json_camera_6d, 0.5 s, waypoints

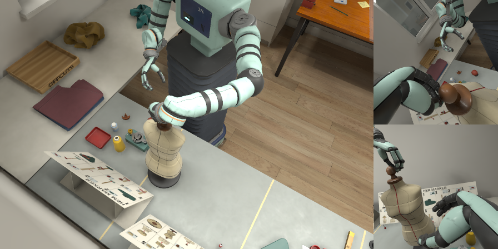R -124 -168 1118, 52 84 15, -76 54 -37, 50, tips 13 8 105, 17 71 105, 3 70 105. L -96 -14 926, -4 53 85, 67 64 -37, 0, tips 11 -38 100, 19 -49 103, 5 -48 102. Base. Camera 1263, 3 -53 -85
{"right": {"position": [-0.124, -0.168, 1.118], "rotation": [0.394, -0.077, -0.916, -0.755, 0.540, -0.371], "gripper": 0.050, "thumb": [0.013, 0.008, 0.105], "index": [0.017, 0.071, 0.105], "middle": [0.003, 0.070, 0.105]}, "left": {"position": [-0.096, -0.014, 0.926], "rotation": [0.739, -0.553, 0.384, 0.672, 0.642, -0.369], "gripper": 0.000, "thumb": [0.011, -0.038, 0.100], "index": [0.019, -0.049, 0.103], "middle": [0.005, -0.048, 0.102]}, "base": [0.000, 0.000, 0.000]}

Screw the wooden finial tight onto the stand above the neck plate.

{"right": {"position": [-0.123, -0.169, 1.118], "rotation": [0.395, -0.079, -0.915, -0.755, 0.540, -0.373], "gripper": 0.050, "thumb": [0.013, 0.008, 0.105], "index": [0.018, 0.070, 0.105], "middle": [0.003, 0.070, 0.105]}, "left": {"position": [-0.094, -0.014, 0.928], "rotation": [0.795, -0.498, 0.347, 0.606, 0.689, -0.398], "gripper": 0.004, "thumb": [0.013, -0.032, 0.103], "index": [0.019, -0.049, 0.104], "middle": [0.005, -0.049, 0.104]}, "base": [0.000, 0.000, 0.000]}
